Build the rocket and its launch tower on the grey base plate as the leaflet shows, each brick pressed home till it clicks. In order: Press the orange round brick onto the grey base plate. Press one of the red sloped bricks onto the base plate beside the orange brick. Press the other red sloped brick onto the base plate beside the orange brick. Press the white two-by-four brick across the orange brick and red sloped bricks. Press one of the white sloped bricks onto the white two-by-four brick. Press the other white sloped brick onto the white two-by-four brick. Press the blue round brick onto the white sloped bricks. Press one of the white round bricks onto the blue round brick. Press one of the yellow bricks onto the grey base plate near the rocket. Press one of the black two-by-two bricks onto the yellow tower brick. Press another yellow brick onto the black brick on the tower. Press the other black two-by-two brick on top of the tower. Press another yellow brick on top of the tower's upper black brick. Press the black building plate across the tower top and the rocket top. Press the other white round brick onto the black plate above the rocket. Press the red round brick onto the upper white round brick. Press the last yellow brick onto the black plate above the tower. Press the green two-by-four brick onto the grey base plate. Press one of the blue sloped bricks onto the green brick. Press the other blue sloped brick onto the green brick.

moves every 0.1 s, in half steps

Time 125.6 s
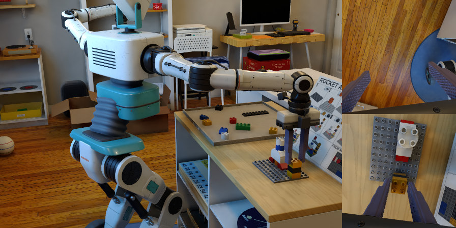C519 R595647554500600500597500525039e520575558 L429606824500600500566500425128e369549780

R498444506500494500500
R496430515500490500500e501498498
R492432537500484500500
R488442561500478500500
R482458587499472502500
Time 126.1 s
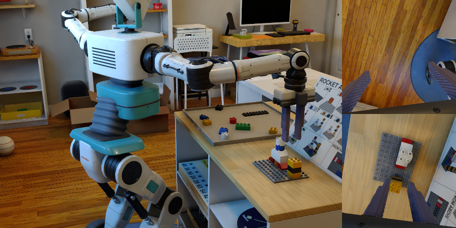C519 R593630564501600500592500539039e518574558 L429606824500600500566500425128e369549780

R479472607500468503500
R476486620502462501500e510506503
R474494626502458501500e515508507
R473502628502456501500e526506509
R473508631502454501500
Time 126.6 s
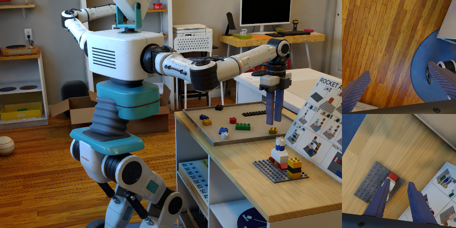C519 R586628597500600499571500570039e521575559 L429606824500600500566500425128e369549780

R475512632502450501500
R474514629502450501500
R474512629502448501500
R474512629503448502500
R473514628503448502500
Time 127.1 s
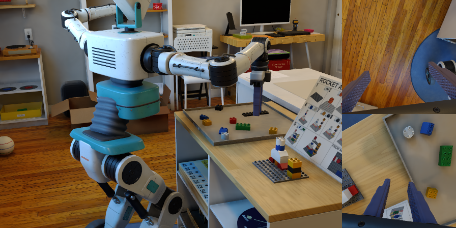C519 R578631632500600499530501595039e537574568 L429606824500600500566500425128e369549780

R473514628503446500500
R474512626501446498500
R476512627502448501500
R474512629502448501500e570504596
R474512626503448500500e559500603
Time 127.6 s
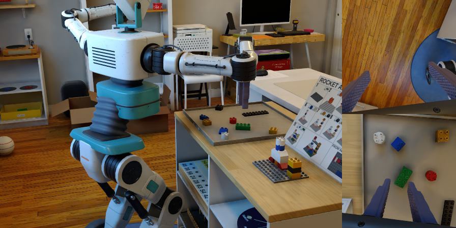C519 R571634667500600500479500598039e557576591 L429606824500600500566500425128e369548780

R474512626503448500500
R474512626502450501500
R476512627500452500500
R476514627501454498500
R473514628503456500500
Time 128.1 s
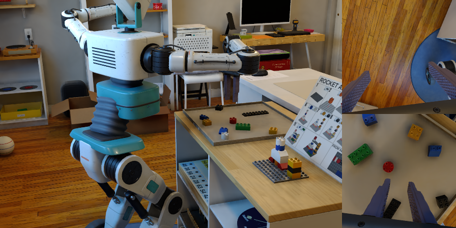C519 R564638702500600499438500578039e567578624 L429606824500600500566500425128e369548780

R474512626503458500500
R474514626503460500500e487496619
R476516623503464500500e477498616
R481520607501470498500
R484528586501476498500
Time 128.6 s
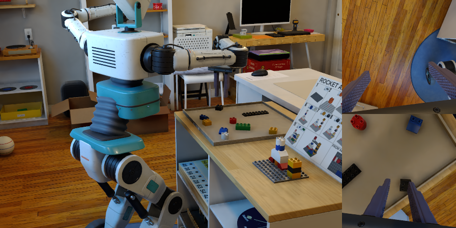C519 R557642731499600499416500555039e562579657 L429606824500600500566500425128e369548780

R491534554503484500500
R497530528503490500500
R501518508
R502506501
hold
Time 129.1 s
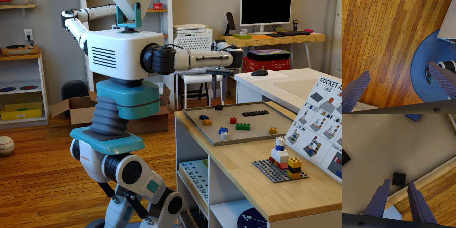C519 R556648739500600500412500547039e559581664 L429606824500600500566500425128e369548780

hold
hold
R500516500
R500532500
R500542500
R501542498
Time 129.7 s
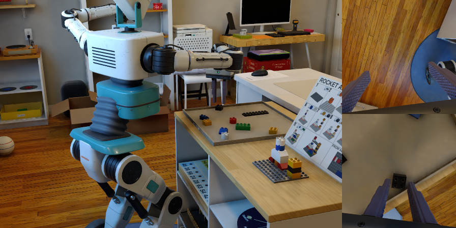C519 R556652739500600500412500547039e559584664 L429606824500600500566500425128e369548780

R501534498
R500524500
hold
R500508500
R500508500500502500462
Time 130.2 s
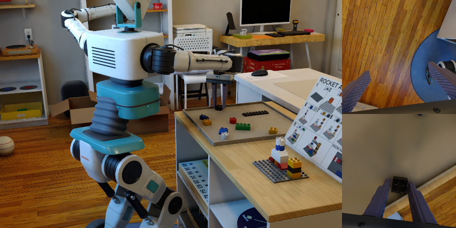C519 R556658739500600500412500547038e559586664 L429606824500600500566500425128e369548780

hold
hold
hold
R500508500498500499500
hold
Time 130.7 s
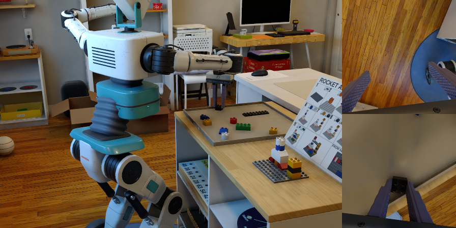C519 R556658739499600501412499548031e559586664 L429606824500600500566500425128e369548780

hold
hold
R501492498
R501472496
R499448492500498500500
R503434477500496500500
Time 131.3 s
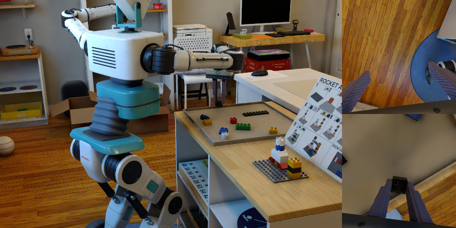C519 R556650738500600501412500547031e559583663 L429606824500600500566500425128e369548780

R505440444499494502500
R506452409499492502500
R508468385499490502500
R507478372499490502500
R507484369497488500500
